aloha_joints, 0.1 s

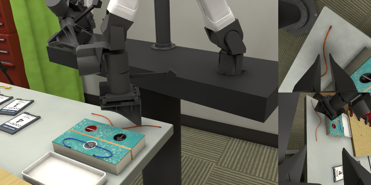R joints 25 -43 175 0 62 114, 221 -100 172, 41 70 -59, 83 -2 56, 75. L joints 37 26 127 26 90 -6, 273 148 23, 2 -1 -100, 68 73 0, 19. Camera 752 601 412, -66 -61 -42, -65 75 -7
[0.639, 0.446, 2.218, 0.454, 1.571, -0.112, 0.25, 0.433, -0.746, 3.047, -0.006, 1.087, 1.995, 1.00]

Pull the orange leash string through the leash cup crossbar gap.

[0.640, 0.462, 2.222, 0.436, 1.571, -0.112, 0.26, 0.433, -0.746, 3.047, -0.006, 1.087, 1.995, 1.00]
